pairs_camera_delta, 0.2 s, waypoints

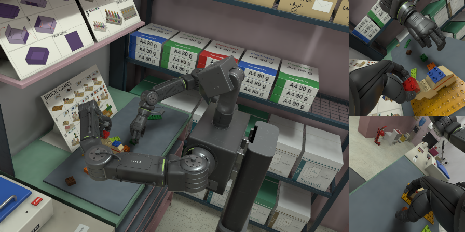R -168 108 1455, -15 82 55, -37 47 -80, 44, tips 13 11 104, 19 68 105, 6 68 105, -8 34 55, -18 33 50. L -319 77 1394, -14 82 56, -36 48 -80, 26, tips 12 -20 104, 20 -58 105, 5 -59 105, -9 -36 47, -18 -35 43. Base. Camera 1024, 14 -82 -56

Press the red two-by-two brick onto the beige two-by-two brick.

R: position x=+0 y=+0 z=+0 rotation rx=+0.1 ry=+0.0 rz=+0.0 thumb thumb_x=+0 thumb_y=+0 thumb_z=+0 index index_x=+0 index_y=+0 index_z=+0 middle middle_x=+0 middle_y=+0 middle_z=+0 ring ring_x=+0 ring_y=+0 ring_z=+1 little little_x=+0 little_y=+0 little_z=+0 | L: position x=-1 y=+2 z=+1 rotation rx=+0.0 ry=-0.8 rz=-0.5 grip=-15 thumb thumb_x=+3 thumb_y=-26 thumb_z=-9 index index_x=-1 index_y=+14 index_z=-4 middle middle_x=+0 middle_y=+12 middle_z=-4 ring ring_x=+0 ring_y=+0 ring_z=+0 little little_x=+1 little_y=+0 little_z=+1 | base forward=+0 left=+0 turn_left=+0.0
